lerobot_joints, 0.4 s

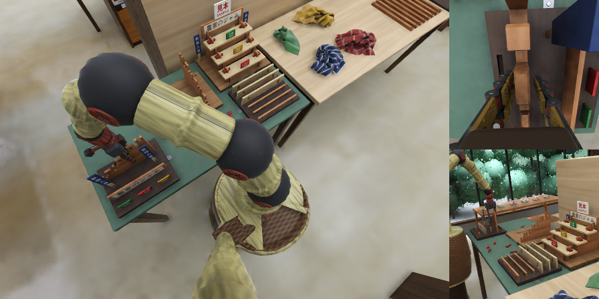R joints -37 24 32 85 0 38 127, 502 362 87, 0 -1 -100, -100 0 0, 35. Torso joints 244. Base. Camera 24 165 907, 29 -21 -93, -57 -82 1
{"j1.pos": -37.5, "j2.pos": 24.1, "j3.pos": 32.4, "j4.pos": 85.1, "j5.pos": -0.1, "j6.pos": 38.5, "j7.pos": 127.5, "grip.pos": 26, "t1.pos": 243.9, "forward.pos": 0.0, "left.pos": 0.0, "turn_left.pos": 0.0}

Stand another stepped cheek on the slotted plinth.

{"j1.pos": -37.5, "j2.pos": 24.3, "j3.pos": 32.3, "j4.pos": 84.9, "j5.pos": -0.1, "j6.pos": 38.7, "j7.pos": 127.5, "grip.pos": 0, "t1.pos": 243.9, "forward.pos": 0.0, "left.pos": 0.0, "turn_left.pos": 0.0}
